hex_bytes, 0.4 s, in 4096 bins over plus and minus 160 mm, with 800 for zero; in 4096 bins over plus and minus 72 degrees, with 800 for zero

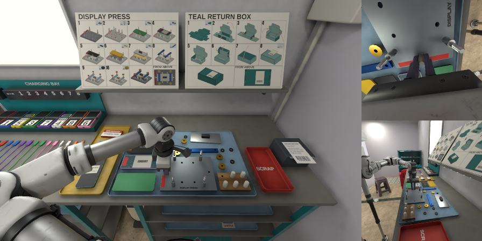R -59 531 347, 0 100 0, 0 0 -100, 15. Base. Head 0 38. Camera 563, 0 62 79, 100 0 0

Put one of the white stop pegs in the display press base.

801800849800800800F08800800800800800
